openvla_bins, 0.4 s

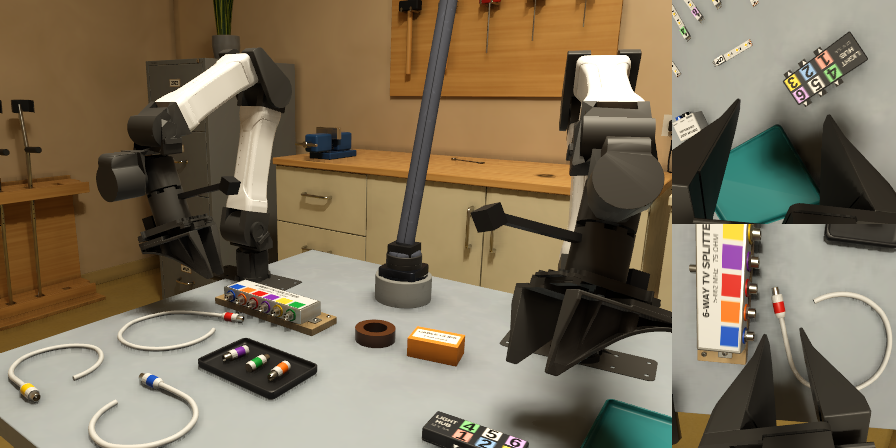R -195 72 878, 30 95 2, -35 12 -93, 28. L 192 129 539, -29 95 -15, -15 11 98, 75. Camera 354, 0 -97 -23

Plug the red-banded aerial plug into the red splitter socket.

134 141 129 140 110 134 96 128 128 128 128 128 128 255
